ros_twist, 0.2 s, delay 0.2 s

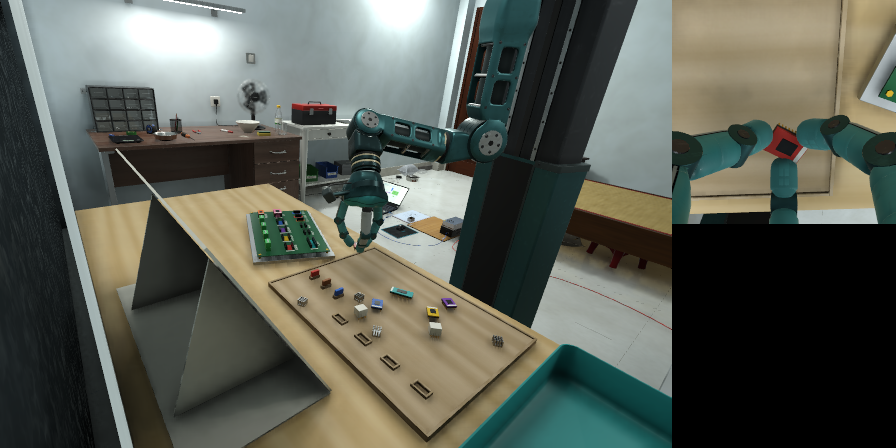R 342 -4 72, 1 0 -100, -31 -95 0, 20, tips 0 -18 152, 16 9 152, -16 9 153. Base. Camera 681 582 400, -40 -83 -39, -91 41 7

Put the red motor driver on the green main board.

twist: {linear: {x: 0.264, y: -0.063, z: 0.009}, angular: {x: -0.16, y: -0.34, z: 1.42}}
gripper: {position: 0.005}
thumb: {thumb_x: 0.000, thumb_y: 0.000, thumb_z: 0.000}
index: {index_x: 0.000, index_y: 0.000, index_z: 0.000}
middle: {middle_x: 0.000, middle_y: 0.000, middle_z: 0.000}
cmd_vel: {linear: {x: 0.000, y: 0.000}, angular: {z: 0.00}}
